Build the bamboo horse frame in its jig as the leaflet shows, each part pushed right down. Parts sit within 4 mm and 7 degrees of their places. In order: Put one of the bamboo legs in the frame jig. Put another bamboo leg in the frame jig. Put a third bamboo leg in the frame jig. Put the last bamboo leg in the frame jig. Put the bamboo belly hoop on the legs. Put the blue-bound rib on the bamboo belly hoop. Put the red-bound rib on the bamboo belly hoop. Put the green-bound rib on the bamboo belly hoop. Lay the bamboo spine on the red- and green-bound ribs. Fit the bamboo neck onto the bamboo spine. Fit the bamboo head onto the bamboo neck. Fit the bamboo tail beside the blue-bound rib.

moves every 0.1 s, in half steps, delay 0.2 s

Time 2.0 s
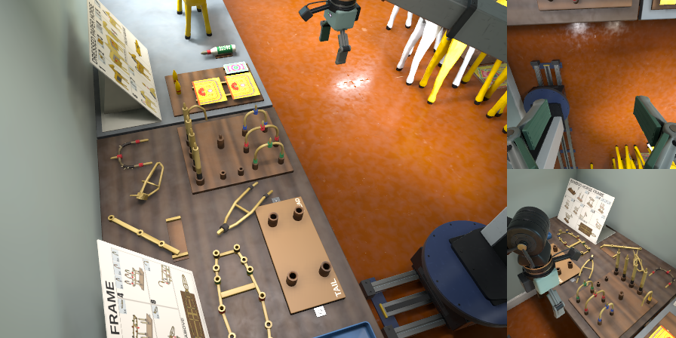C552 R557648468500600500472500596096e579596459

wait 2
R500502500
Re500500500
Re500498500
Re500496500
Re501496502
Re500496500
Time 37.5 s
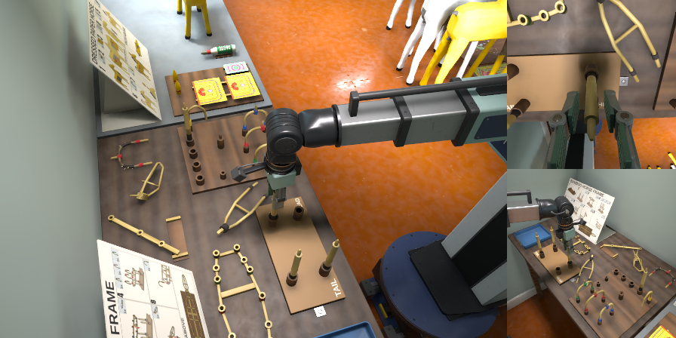C552 R518688377500600500472500596031e543628378

R500424500
R498424501500500500505
R492436508
R480454519
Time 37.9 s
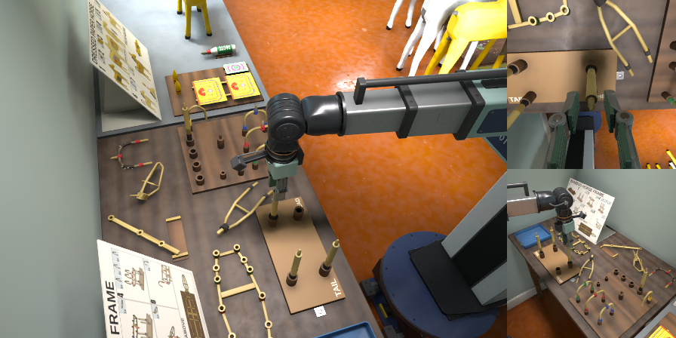C552 R518676377500600500472500596031e543618378

R460466543
R438474565
R421478585
R411482598
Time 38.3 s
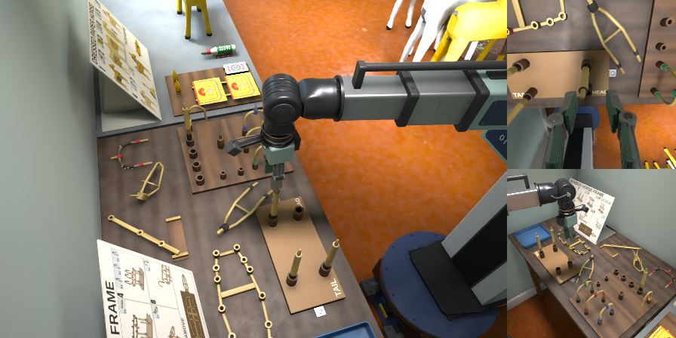C552 R513669383500600500472500596036e538612383

R407486604
R405490610
R408494611
R409498612501500502500
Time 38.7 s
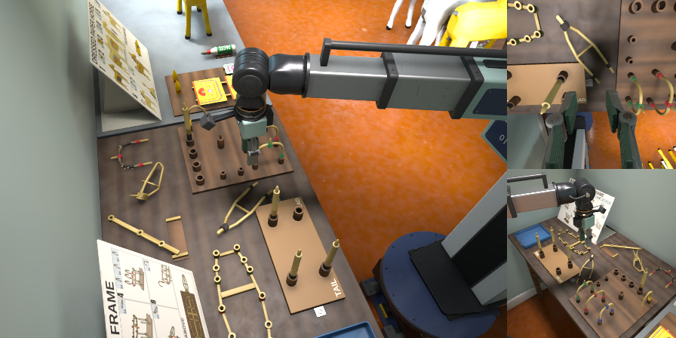C552 R498667399500600500472500596036e523610397

R409500612
R409504614
R409506614
R409510612
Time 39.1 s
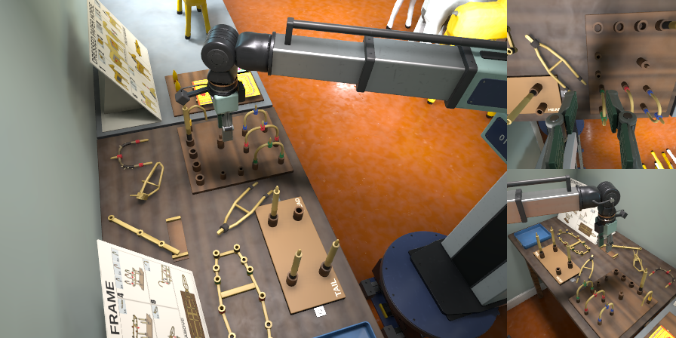C552 R483666417500600500472500596036e508610413

R409512612
R409514608
R412516600
R420516588
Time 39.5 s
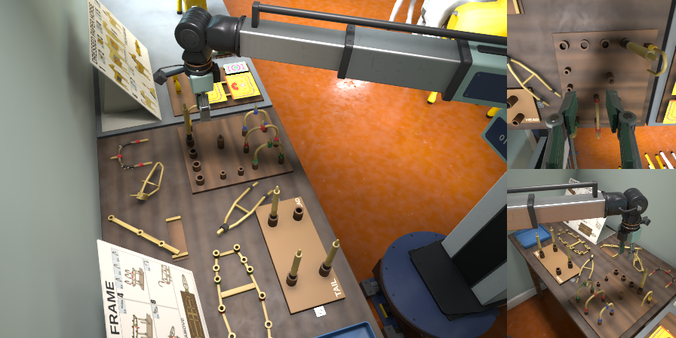C552 R470668433500600500472500596036e496611425

R439516567
R460516545
R480510524
hold
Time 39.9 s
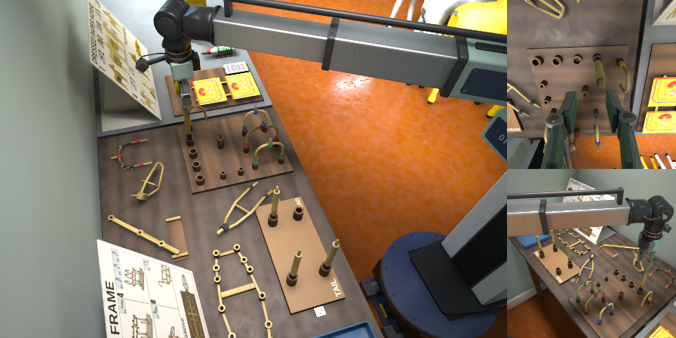C552 R457671447500600500472500596036e481614440

hold
R498500501
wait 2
R500512500
R500526500
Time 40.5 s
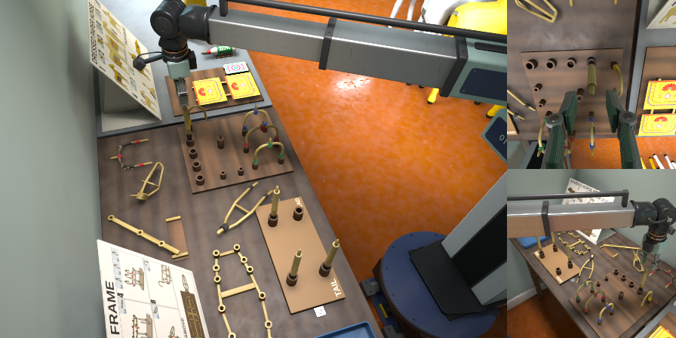C552 R456672449500600500472500596036e480614442

R501548502
R501566502
R501574502
R500572500
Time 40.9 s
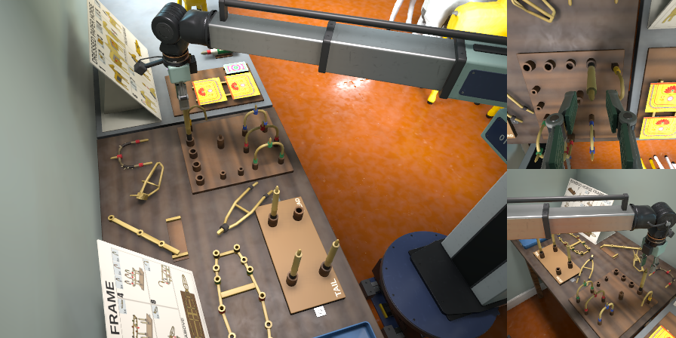C552 R456678449500600500472500596036e480620442

R500558500
R502542499
R500524500
hold
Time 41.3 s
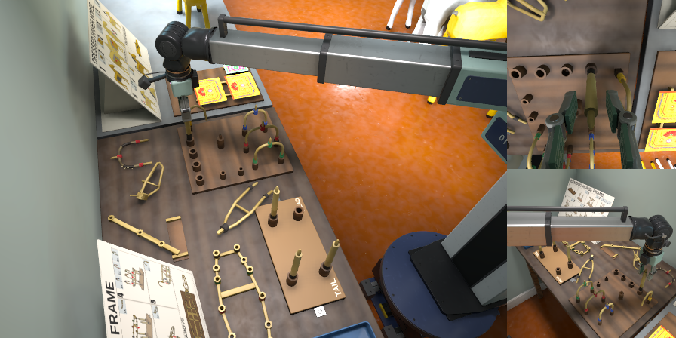C552 R456687449500600500472500596036e480627442

hold
R500502500500500500464
hold
hold
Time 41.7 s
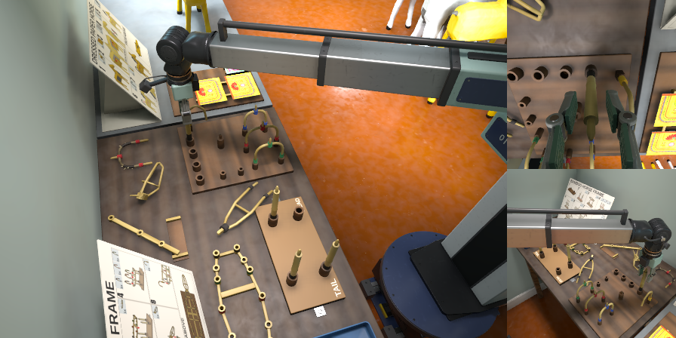C552 R456689449500600500472500596036e480630442

hold
hold
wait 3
R500488500
R500474500
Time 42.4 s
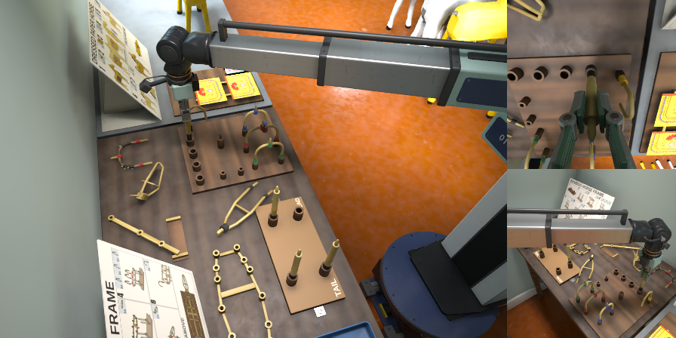C552 R456689449500600500472500596014e480630442

R502458499
R505452496
R519456483
R537468465
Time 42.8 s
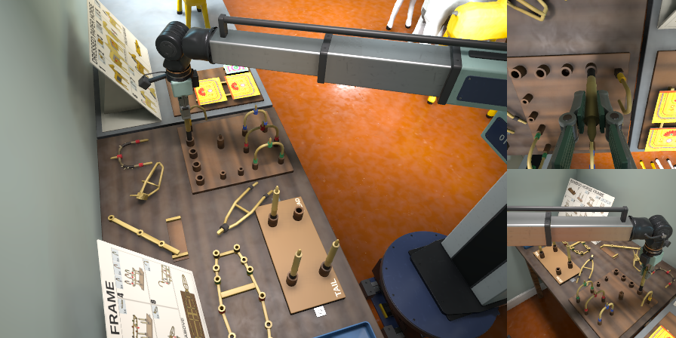C552 R456684449500600500472500596014e481625442

R564478440
R585484423
R601486410
R609488404
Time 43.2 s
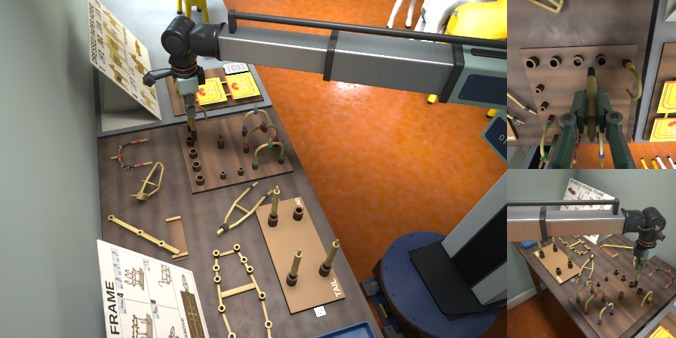C552 R463680443500600500472500596014e485622437

R613490402
R614492404
R616492403
R616492403
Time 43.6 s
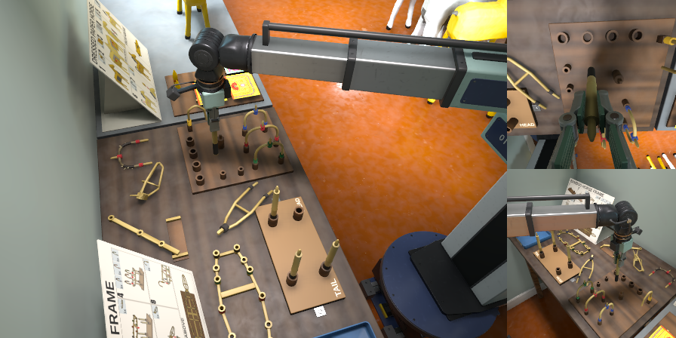C552 R483678426499600501472499596014e507620420

R616494405
R617494407
R617494407
R617494407
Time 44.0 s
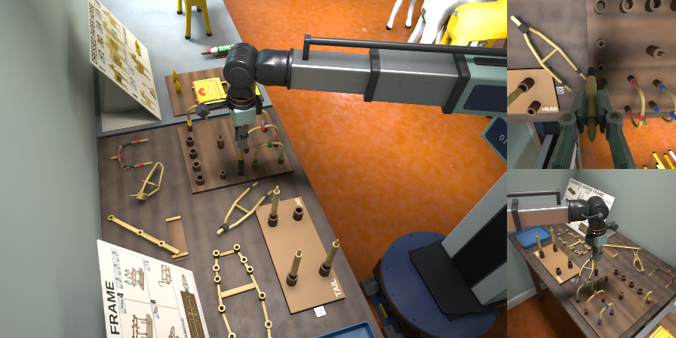C552 R499677412499600501472499596014e522619410

R619496406
R617498407
R609500413
R597504420
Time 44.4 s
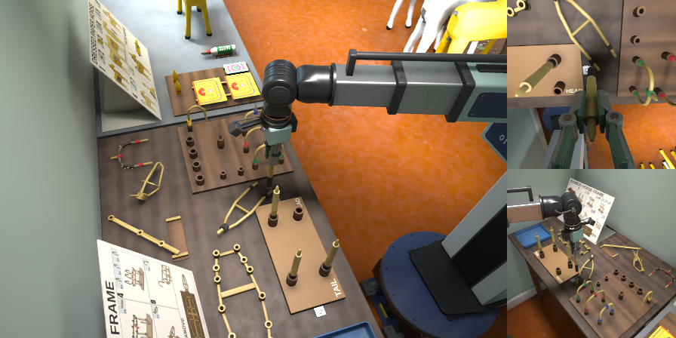C552 R521676395499600501472499596014e546618393

R574508438
R551510457
R527508478
hold
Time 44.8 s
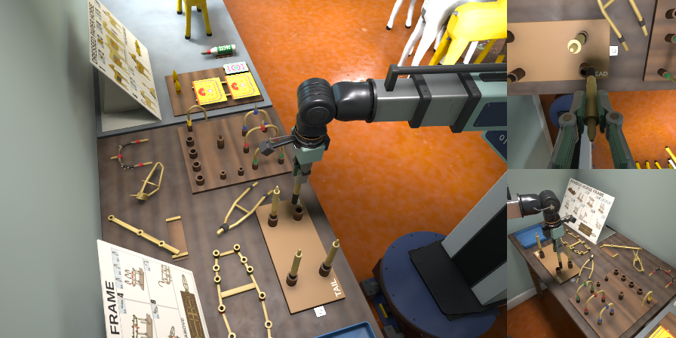C552 R534677384499600501472499596014e559618384

R503502497
hold
hold
R499506498
R499512498
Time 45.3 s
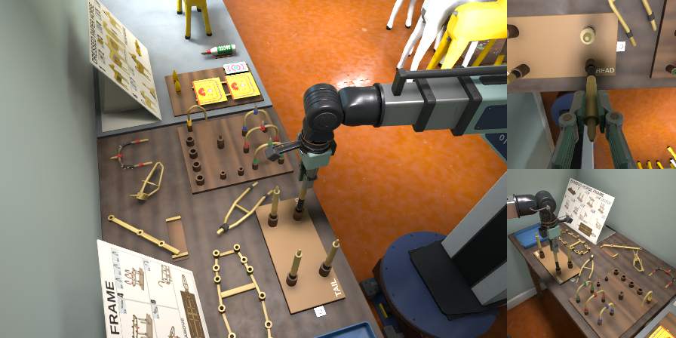C552 R536678383500600500472500596014e561619383

R499518498
R499520498
R500524500
R500528500
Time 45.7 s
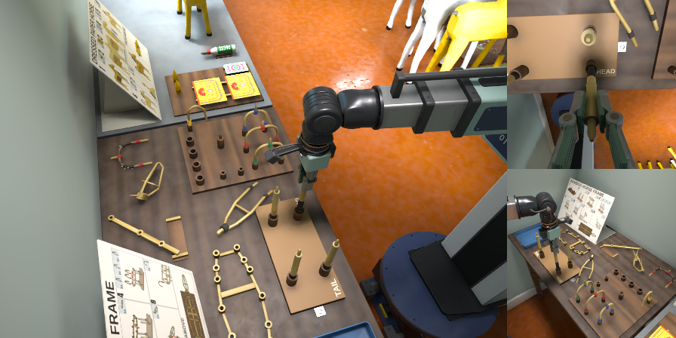C552 R536680383500600500472500596014e561620383

R500534500
R500538500
R500536500
R500530500
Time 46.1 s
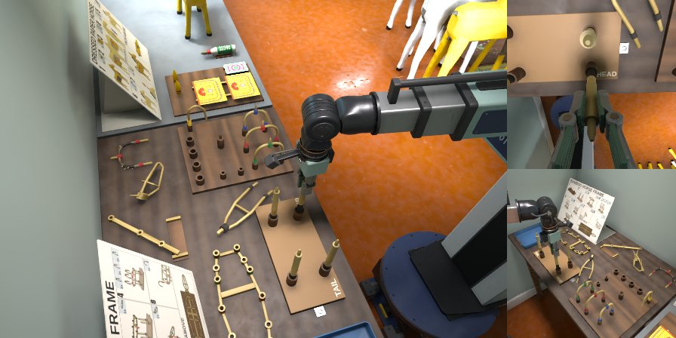C552 R536685382500600500472500596014e561625383

R502520499
R500512500
hold
R500504500
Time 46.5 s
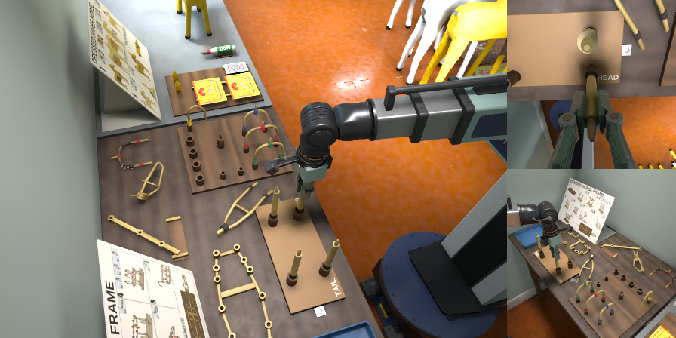C552 R536689382500600500472500596014e561628383

hold
R500502500
hold
hold
R500502500499500498517
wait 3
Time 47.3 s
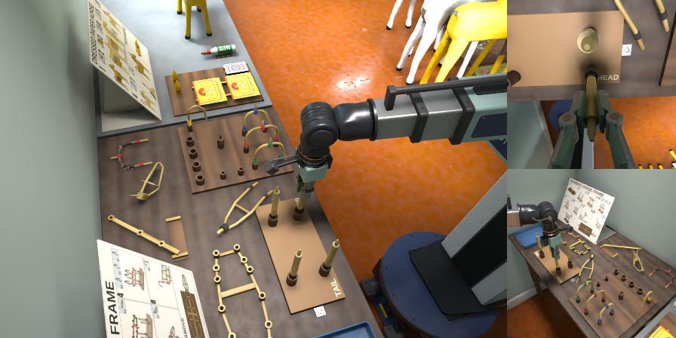C552 R536689382500600500472500596014e561628383

hold
hold
hold
hold
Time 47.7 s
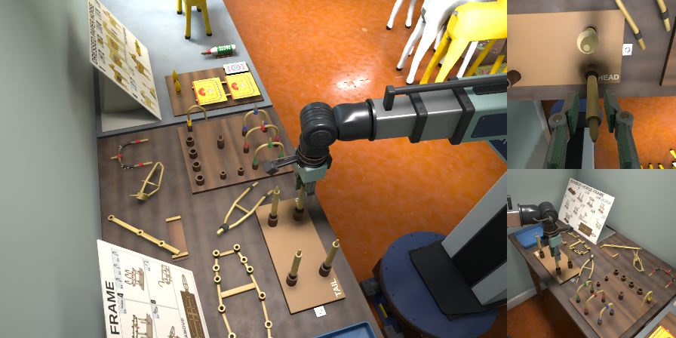C552 R536689382500600500472500596031e560628383

hold
hold
R500488500
R500474500
R500452500
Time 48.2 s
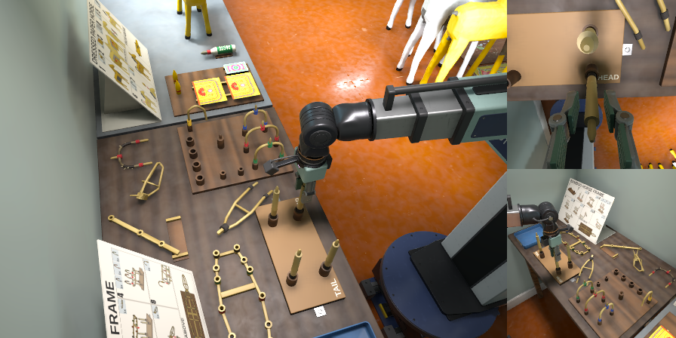C552 R536689382500600500472500596031e560628383

R500436500
R500426500
R499424498500500500503
R494438492
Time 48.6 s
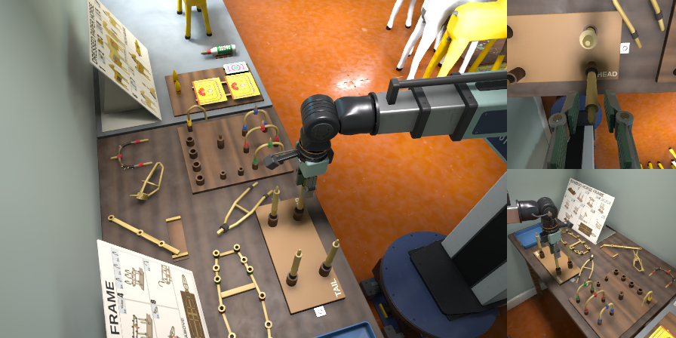C552 R536681382500600500472500596031e560620383

R487454479
R471476458
R455492434
R437510414500498500500
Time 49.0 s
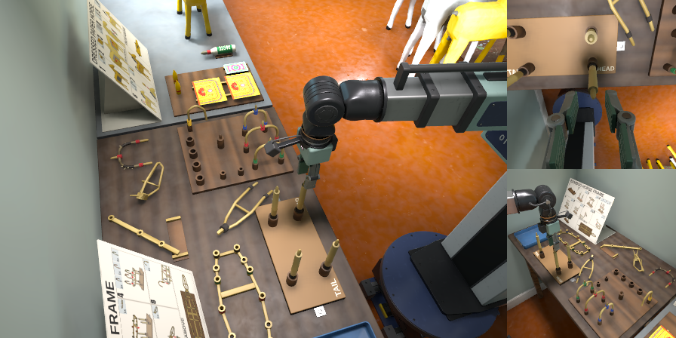C552 R535672381500600500472500596034e560614382

R427526400
R423540396
R423552394500498500500
R423564400
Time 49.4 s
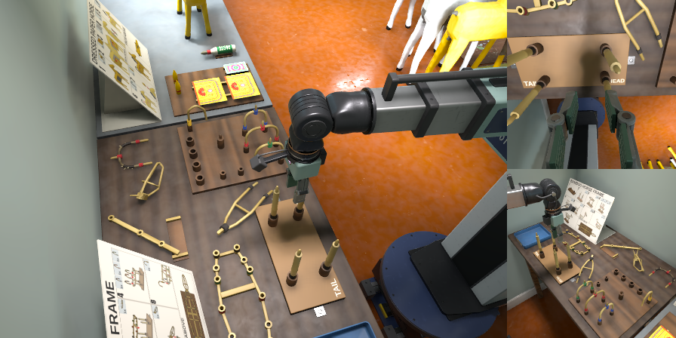C552 R525673367500600500471500596034e548616368

R425572404498498501500
R428582411498498501500
R429588415
R432594420498498501500
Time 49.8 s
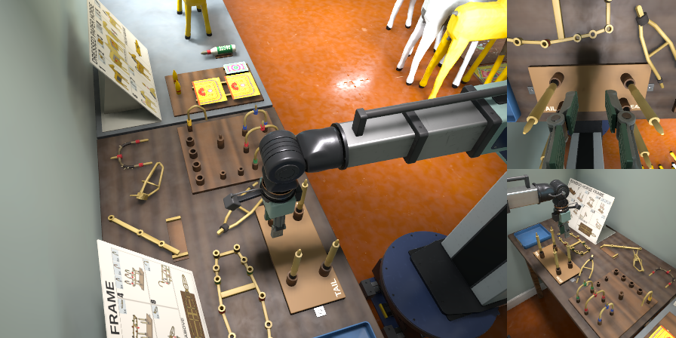C552 R512683351500600500470500596034e535625354

R434598426
R442596435
R454592448
R470574465
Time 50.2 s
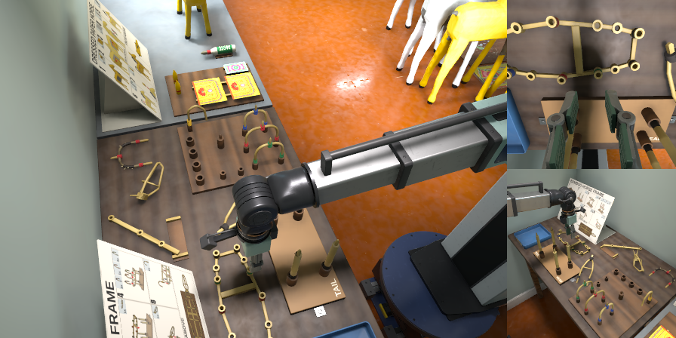C552 R501698338500600500470500595034e524639343

R483554481
R494530492500498500500
hold
hold
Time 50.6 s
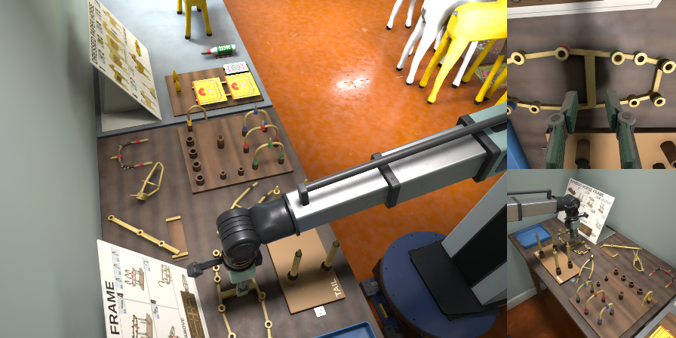C552 R497709332500600500470500595034e520647339

hold
hold
R498508501
R496518502500502500500
R496534502
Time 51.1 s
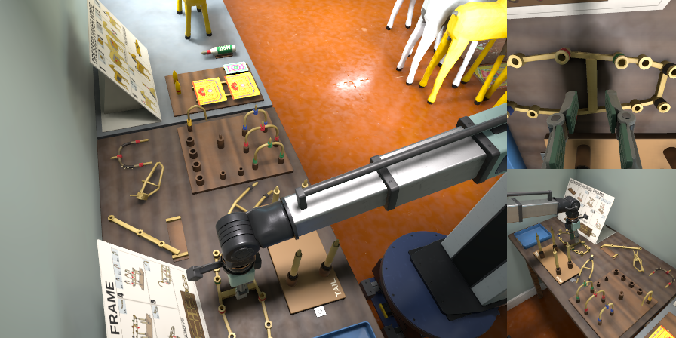C552 R496711332500600500469500595034e520649339

R496542502
R498540501
R498532501
R500520500
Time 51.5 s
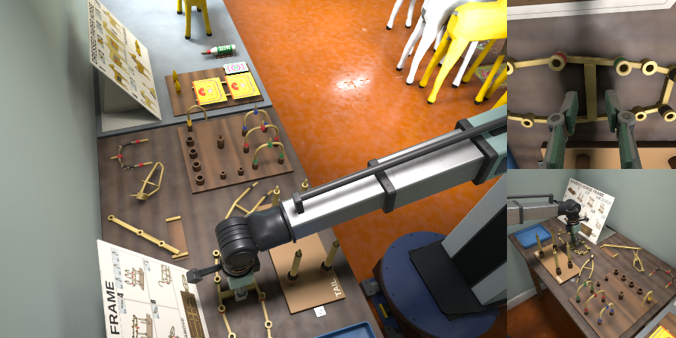C552 R496717332500600500470500595034e519654339

hold
hold
R500500500501500502466
hold
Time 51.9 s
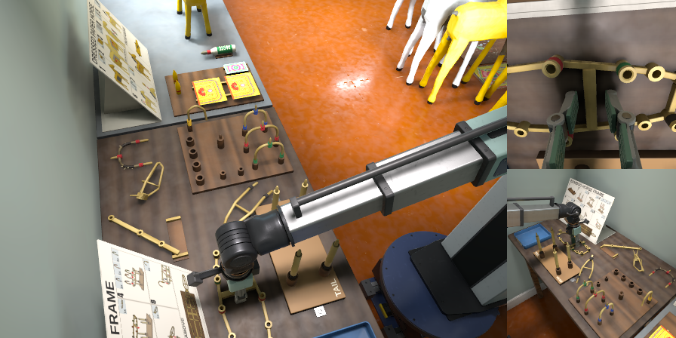C552 R496720332500600500470500595034e519656339

hold
hold
hold
hold
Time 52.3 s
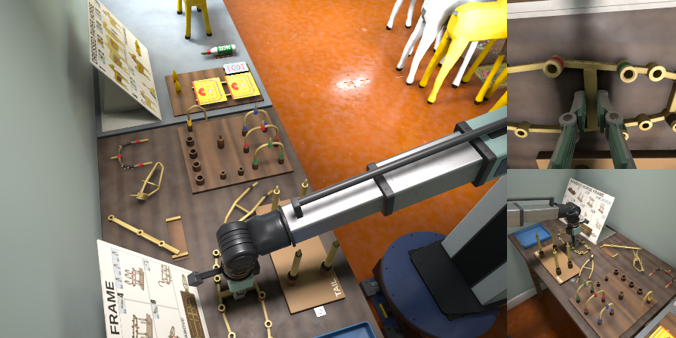C552 R496720332500600500470500595013e519656339

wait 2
R500488500
R500472500
R502442504
R504414509
R508388518
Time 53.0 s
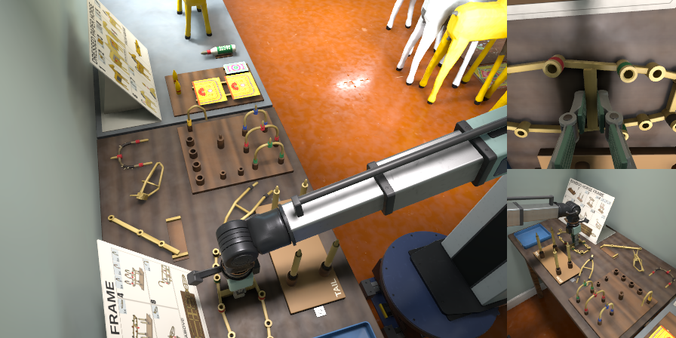C552 R496717332500600500470500595013e519655339

R512372528
R521366539499502498500
R527366547
R537370556
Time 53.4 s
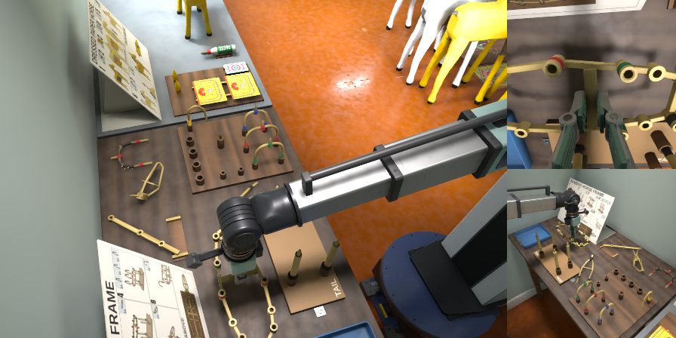C552 R497697336500600500470500595013e522636343

R546376563500502500500
R563388567
R579406573
R598434573
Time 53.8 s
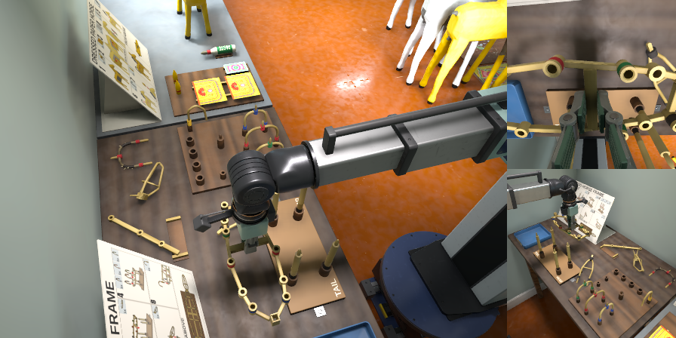C552 R503678344500600500471500596013e526622349

R611460573500502500500
R613488567
R605508558
R579520543502502499500
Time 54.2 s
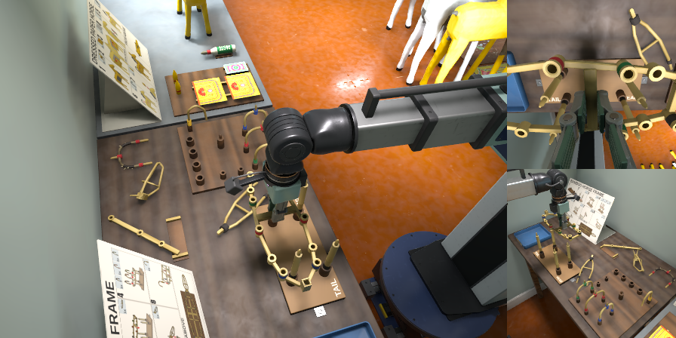C552 R518668356499600499471500596013e541611360

R551522528
R525516513
hold
hold
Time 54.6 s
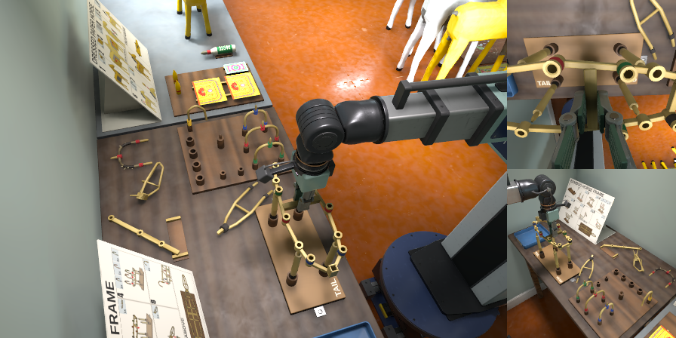C552 R531670363500600500472500596013e555613367

hold
R501508502
R503514501
R503520501
R502522499
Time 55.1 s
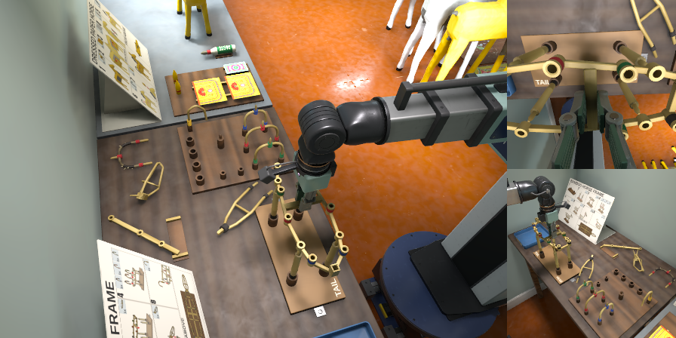C552 R532671364500600500472500596013e557614367

R500524500
R500526500
R500526500
R500524500
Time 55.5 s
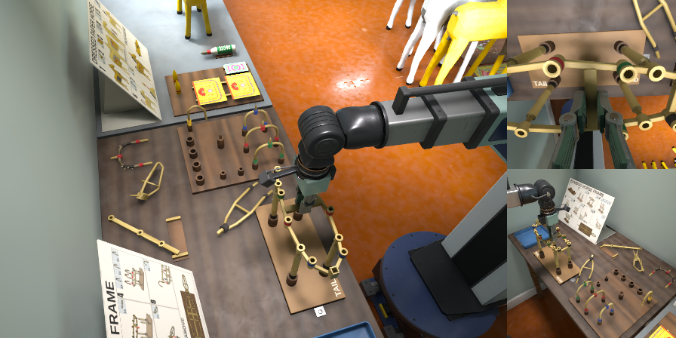C552 R532675364500600500472500596013e557617367

R500520500
R500514500
hold
R498508501
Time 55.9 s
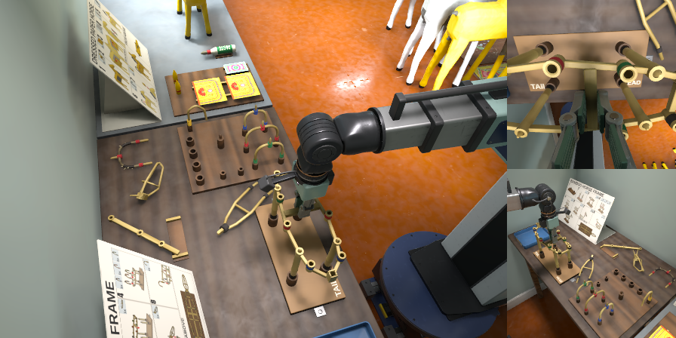C552 R532678364500600500472500596013e557620367

R498506501
R500504500
hold
hold
R500504500500500500517
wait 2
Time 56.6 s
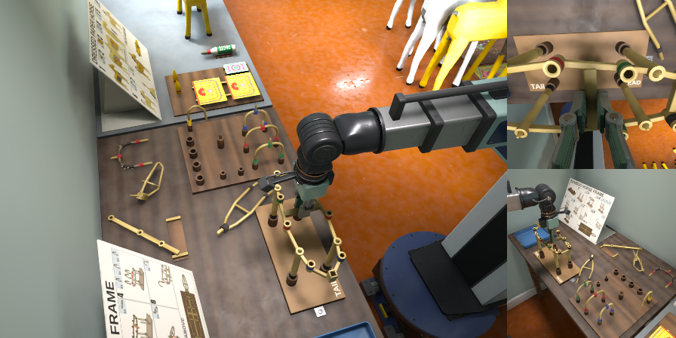C552 R532678364500600500472500596013e557620367

hold
hold
hold
hold
hold
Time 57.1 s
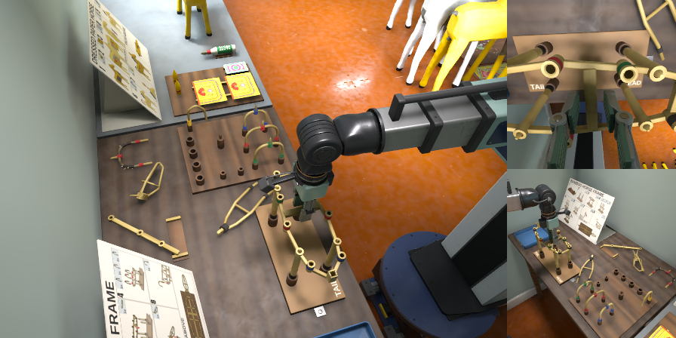C552 R532679364500600500472500596030e557620367

R500490500
R498478501500500500504
R496468510
R489464526
R480464554
R470466582
